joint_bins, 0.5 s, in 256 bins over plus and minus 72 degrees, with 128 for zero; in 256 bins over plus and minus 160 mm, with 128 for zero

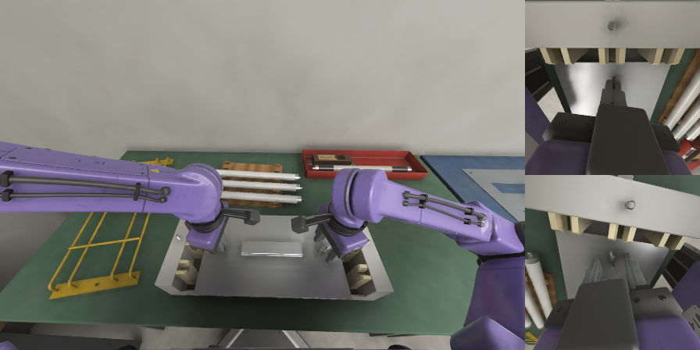R joints 77 55 121 142 -26 -139 -149, 305 -154 60, 0 0 -100, -95 -32 0, 43. L joints 161 29 44 136 -23 -67 163, 312 106 59, 0 0 -100, 98 -21 0, 3. Torso joints 625. Base. Head 0 46. Camera 131 0 489, 70 0 -72, 0 -100 0

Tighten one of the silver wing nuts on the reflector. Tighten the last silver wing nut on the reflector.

128 128 128 128 128 128 128 0 128 128 128 128 128 128 128 0 128 128 128 128 128 128
